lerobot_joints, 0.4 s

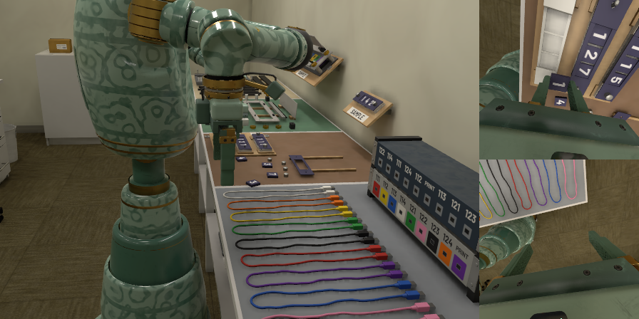R joints 83 15 89 118 55 122 6, 159 -580 289, 0 0 -100, 0 -100 0, 110. L joints 38 66 -74 117 79 -81 -12, 299 308 68, -3 -3 -100, 100 1 -3, 35. Torso joints 433. Base. Camera 74 -1277 557, 15 93 -34, 99 -15 3
{"right_j1.pos": 82.9, "right_j2.pos": 14.9, "right_j3.pos": 89.0, "right_j4.pos": 118.3, "right_j5.pos": 55.5, "right_j6.pos": 121.6, "right_j7.pos": 5.7, "right_grip.pos": 100, "left_j1.pos": 38.2, "left_j2.pos": 66.4, "left_j3.pos": -74.3, "left_j4.pos": 117.5, "left_j5.pos": 79.3, "left_j6.pos": -81.5, "left_j7.pos": -12.1, "left_grip.pos": 32, "t1.pos": 433.0, "forward.pos": 0.0, "left.pos": 0.0, "turn_left.pos": 0.0}

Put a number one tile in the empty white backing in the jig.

{"right_j1.pos": 82.9, "right_j2.pos": 14.9, "right_j3.pos": 88.9, "right_j4.pos": 118.2, "right_j5.pos": 55.5, "right_j6.pos": 121.6, "right_j7.pos": 5.7, "right_grip.pos": 100, "left_j1.pos": 32.7, "left_j2.pos": 76.7, "left_j3.pos": -73.9, "left_j4.pos": 112.5, "left_j5.pos": 79.7, "left_j6.pos": -66.9, "left_j7.pos": -30.3, "left_grip.pos": 24, "t1.pos": 432.9, "forward.pos": 0.0, "left.pos": 0.0, "turn_left.pos": 0.0}
